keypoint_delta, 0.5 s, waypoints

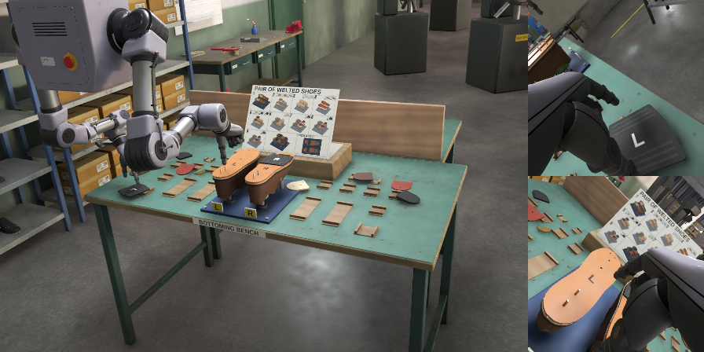R -163 617 1635, 7 99 14, 27 -15 95, 71, tips 16 -12 123, 26 105 125, 5 44 74, -11 40 66, -27 38 59. L -590 778 1857, 1 100 -1, -73 2 68, 64, tips 15 7 124, 25 -100 126, 5 -44 74, -11 -40 66, -27 -37 59. Base. Camera 837, -3 40 92, 100 7 0

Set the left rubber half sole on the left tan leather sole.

R500500500501500505499501496t500500500i500500500m500500500r500500500l500500500 L491557489503501498496501504t500500500i500500500m500500500r500500500l500500500 B500500500
